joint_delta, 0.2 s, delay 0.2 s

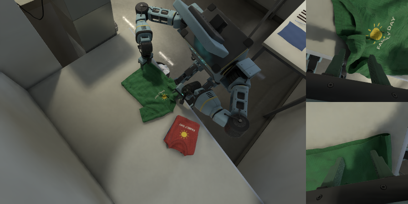R joints 112 59 -87 128 81 -88 -36, 413 -250 34, 0 -1 -100, -97 -24 0, 55. L joints 136 43 -110 139 79 -57 -62, 367 89 73, 11 -33 -94, 31 -88 35, 47. Torso joints 313. Base. Camera 855 373 1117, -28 -29 -92, -83 55 8

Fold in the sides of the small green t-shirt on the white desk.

R473498488492468521498500 L451468482476433511526497 B500500500
